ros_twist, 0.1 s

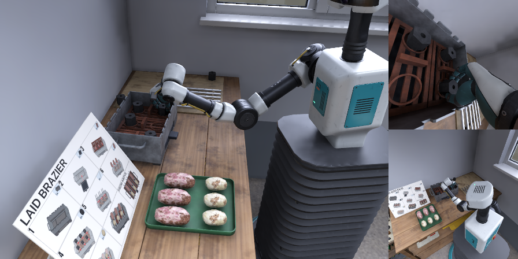R 611 -283 905, -21 -21 -95, 70 -71 0, 35, tips 15 22 125, 23 72 126, 6 72 125, -10 43 56, -22 42 51. Base. Camera 633 838 1561, -12 -82 -57, -99 12 3

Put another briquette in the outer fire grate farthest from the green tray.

twist: {linear: {x: 0.000, y: 0.000, z: 0.000}, angular: {x: 0.00, y: 0.00, z: 0.00}}
gripper: {position: 0.021}
thumb: {thumb_x: -0.005, thumb_y: -0.050, thumb_z: 0.010}
index: {index_x: 0.000, index_y: 0.030, index_z: 0.005}
middle: {middle_x: 0.000, middle_y: 0.025, middle_z: 0.005}
ring: {ring_x: 0.000, ring_y: 0.000, ring_z: 0.000}
little: {little_x: 0.000, little_y: 0.000, little_z: 0.000}
cmd_vel: {linear: {x: 0.000, y: 0.000}, angular: {z: 0.00}}
